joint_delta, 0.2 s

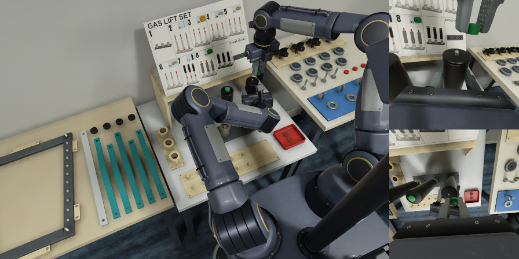R joints -6 38 13 72 -28 78 25, 547 -145 340, 0 0 -100, 0 -100 0, 19. L joints -9 74 37 103 22 -72 -59, 557 -131 235, 91 -28 -30, -29 -96 0, 49. Torso joints 540. Base. Camera -94 349 1051, 56 -19 -81, -39 -92 -5

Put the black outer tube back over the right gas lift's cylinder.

R484512500489500503515481 L500499500500501501499490 B500500500
